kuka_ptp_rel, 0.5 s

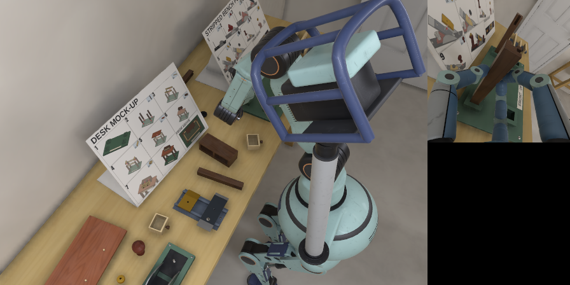R joints 6 18 135 84 -70 74, 335 -276 139, 10 -95 -29, -100 -9 -2, 16, tips 0 -24 146, 9 9 143, -7 9 143. Torso joints 226. Base. Camera -40 721 1167, 28 -52 -80, -88 -48 1

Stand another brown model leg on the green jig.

PTP_REL {A1 -0.32, A2 1.55, A3 0.39, A4 -0.72, A5 -0.56, A6 2.79}
GRIP(0.9)
SET_thumb({thumb_x 0.0, thumb_y -2.2, thumb_z 0.6})
SET_index({index_x -1.1, index_y 1.9, index_z 0.5})
SET_middle({middle_x -0.3, middle_y 2.0, middle_z -0.3})
